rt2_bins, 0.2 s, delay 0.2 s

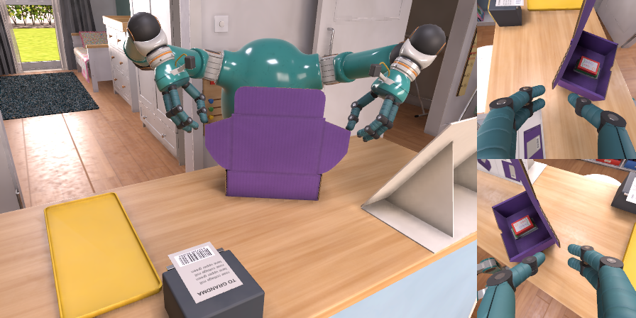R 692 -192 992, 21 52 -83, 90 -44 -5, 34, tips 0 -26 145, 12 25 147, -12 25 146. L 693 185 990, 19 -54 -82, -93 -38 3, 34, tips 0 26 146, 12 -25 147, -12 -25 147. Base. Camera 1484 -65 1269, -91 -3 -42, -5 100 3

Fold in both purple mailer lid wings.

0 128 128 128 128 128 128 186 128 128 128 128 128 128 128 128 128 128 128 128 128 128 128 186 128 128 128 128 128 128 128 128 128 128 128 128
